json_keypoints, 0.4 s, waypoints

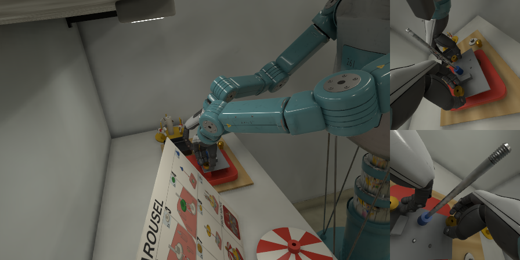R 597 -135 882, 0 0 -100, 96 -29 0, 32, tips 15 23 125, 24 70 126, 7 70 126. L 582 -12 881, 0 0 -100, -43 91 0, 30, tips 15 -24 124, 24 -69 125, 7 -69 125. Base. Camera 624 678 1338, -3 -90 -44, -99 9 -13
{"right": {"points": [596.8, -134.4, 1001.9, 572.2, -127.0, 881.8, 621.7, -142.0, 881.9], "thumb": [15.2, 23.4, 124.8], "index": [23.9, 70.0, 125.7], "middle": [6.9, 70.3, 125.9]}, "left": {"points": [581.7, -11.4, 1001.3, 571.1, 11.2, 881.3, 592.4, -34.3, 881.4], "thumb": [14.8, -24.2, 124.2], "index": [23.6, -69.4, 125.4], "middle": [6.6, -69.4, 125.4]}, "base": [0.0, 0.0, 0.000]}

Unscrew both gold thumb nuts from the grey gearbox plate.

{"right": {"points": [595.9, -134.8, 1000.8, 572.1, -127.8, 880.7, 620.0, -142.4, 880.9], "thumb": [15.3, 25.5, 124.8], "index": [23.8, 68.4, 125.7], "middle": [6.9, 68.3, 125.9]}, "left": {"points": [582.0, -11.8, 1001.8, 571.5, 11.2, 881.9, 592.5, -34.2, 881.8], "thumb": [14.1, -24.2, 124.3], "index": [23.5, -68.6, 125.4], "middle": [6.6, -68.0, 125.4]}, "base": [0.0, 0.1, 0.000]}
